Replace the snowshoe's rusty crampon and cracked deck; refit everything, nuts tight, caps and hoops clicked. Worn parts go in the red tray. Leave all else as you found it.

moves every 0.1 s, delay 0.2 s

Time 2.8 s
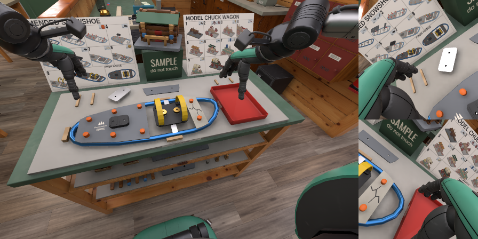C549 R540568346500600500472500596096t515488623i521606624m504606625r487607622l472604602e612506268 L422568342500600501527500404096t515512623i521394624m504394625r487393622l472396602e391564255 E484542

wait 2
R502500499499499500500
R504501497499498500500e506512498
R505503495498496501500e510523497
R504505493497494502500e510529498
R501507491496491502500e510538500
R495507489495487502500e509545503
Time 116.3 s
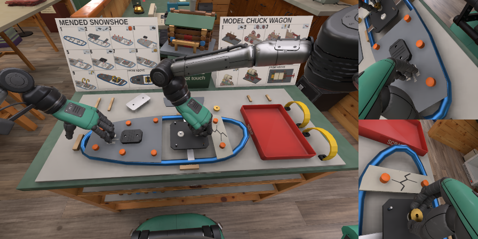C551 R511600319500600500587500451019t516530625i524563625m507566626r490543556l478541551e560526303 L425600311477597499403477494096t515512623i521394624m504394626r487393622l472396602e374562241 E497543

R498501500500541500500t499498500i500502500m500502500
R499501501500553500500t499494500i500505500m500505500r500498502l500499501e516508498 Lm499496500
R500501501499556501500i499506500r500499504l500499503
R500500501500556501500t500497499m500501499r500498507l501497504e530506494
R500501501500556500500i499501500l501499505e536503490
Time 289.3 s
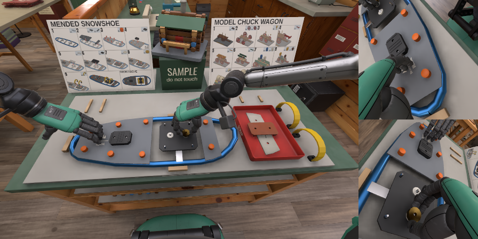C550 R502602318500600499402500522018t516530624i524564625m507562625r490541557l478541551e595516287 L411603311476597500403476494096t515529614i521378614m504378615r487377611l471381590e369526240 E497543

R499501500500527499500r499501499e505509499
R498502500500535499500e513535501 Le500498504
R498502500500543499500e509547505
R499501501501550499500
R499501502501555499500
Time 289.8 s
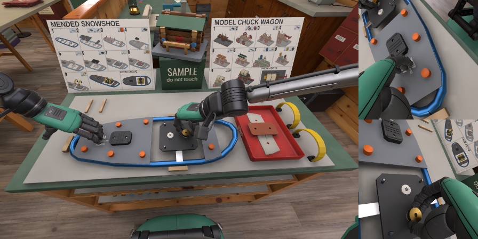C551 R502601318500600499430501571018t514530624i523563625m506562625r490542556l478542551e597523286 L411602311476597500403476494096t515529614i521378614m504378615r487377611l471381590e368527239 E497543

R498501502501557499500
R499501502501557499500e453510529
R499501502500557498500e447504527 Lm501503503
R499501502500557498500
R499500502500557498500e448501517
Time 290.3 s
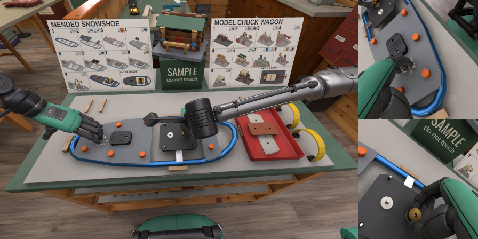C551 R502601318499600499520501598018t514530624i523563625m506562624r490542556l478542551e580529299 L411602311476597500403476494096t515529614i521378614m504378615r487377611l471381590e368527239 E497543

R499500501500557498500e448484512
R499500502500557498500e449470506
R499499502500557498500e460482503
R500499502500543499500
R500500502499522499500
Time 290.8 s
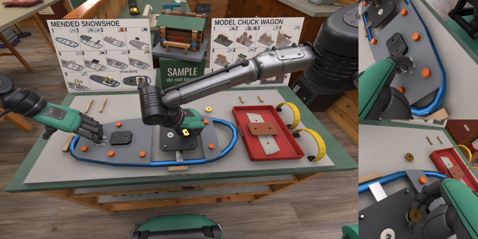C550 R502602318499600500593501536018t513530624i523563625m506562625r490542556l478542551e556524304 L411602311476597500403477494096t515529614i521378614m504377615r487377611l471381590e369527239 E497543

Re495500500
Lm500504503
Rt506523492i499490497r500501500
Rt506522493i499491497
Rt503511498i499496499m500496499
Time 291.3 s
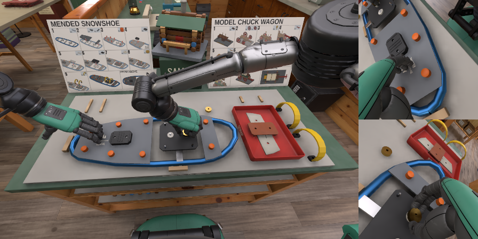C551 R502601318500600500598500518018t513530624i524563625m506562625r490543556l478542551e554524304 L411602311477597500403477494096t515529614i521378614m504377615r487377611l471381590e369527239 E497543

R500499502500499500500t499500500i499500500m500500501r500499500
Rt500499500i500501500m500501500 Lm501504502
R500500501499498499500t500499500i500502500m500502500
R500501501499486499500t501499499i500502500m500502499
R500501501499466500500t501498499i500504500m500503499 Lm500504503
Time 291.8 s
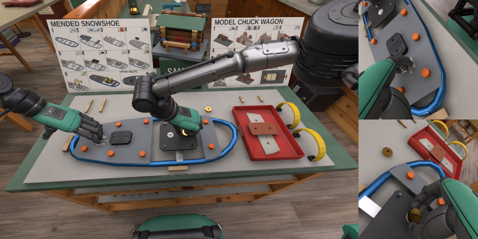C551 R502601318500600500598500519022t512527624i524564625m506564625r490542556l478542551e554524304 L411602311477597500403477494096t515529614i521378614m504377615r487377611l471381590e368527239 E497543

R500500500499451500500t502496500m500505500r500498502l500500502e519481495
R500499500499445500500t502496500i500503500r500499506l501498505
R500500500500444500500t501498500r500499505l501497505
R500501500500444500500t501500500l501498505e538484488
R500500500499444500500r500500502l500500503
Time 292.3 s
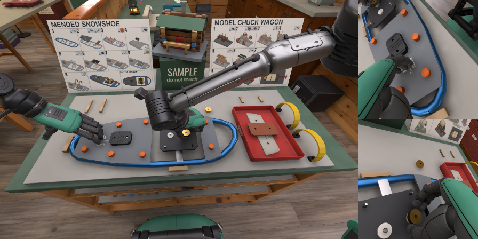C551 R502602318500600500554501584031t514523624i523569625m506569625r490541561l478540555e565517301 L411602311476597500403476494096t515529614i521378614m504377615r487377611l471381590e369527239 E497543

R500500500499444500500r500500502l500500502e547489480
R500500500499444501500r500500502l500500502
R500500500499444501500r500500502e550503475
R500500501499447501500r500500502
R501500502499451501500r500500502
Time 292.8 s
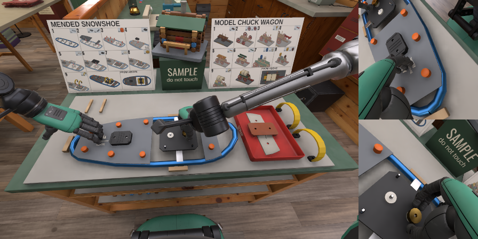C551 R502601318501600499458501591031t515524624i523569625m506570625r490540564l478539559e587513291 L411602311476597500403477494096t515529614i521378614m504377615r487377611l471381590e369527239 E497543

R500500502499457502500e499476490
R499499503500467502500
R499498504500476501500e487479499
R500499503500481501500e499499500
R499500502500481501500 Lm500505504
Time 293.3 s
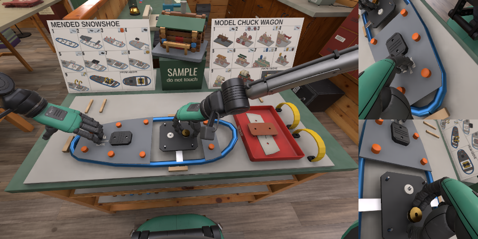C551 R502602318501600500410501543031t515524624i523569625m506570625r490540566l478539559e588504287 L411602311477597500403477494096t515529614i521378614m504377615r487377611l471381590e369527239 E497543

R499501501500480500500e520536502
R499501500499475500500e522550503 Le501498505
R500501500499467500500e516557504
R500501500499460500500e505553507
R500500501500453501500
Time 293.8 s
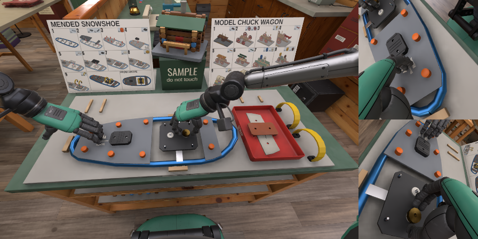C551 R502601318501600500400501503031t515524624i523569625m506570625r490540566l478539559e596522288 L411602311477597500403477494096t515529614i521378614m504378615r487377611l471381590e368527239 E497543

R498501501500447501500
R498500501500444501500e461512525
R498500500499443500500 Lm500504502
R499499501500443499500e452503522
R499500501500443499500
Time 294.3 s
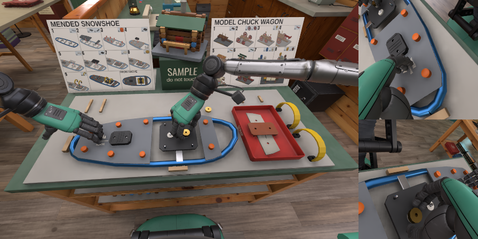C551 R502601318499600499437499422031t515524624i523569625m506570625r490540566l478539559e583534297 L411602311477597500403477494096t515529614i521378614m504378615r487377611l471381590e368527239 E497543

R499500501501444499500e451493515
R499501501501444499500e454489511 Lm499504503
R499500502501443499500
R500500501501443499500e465492505
R500500502501443499500
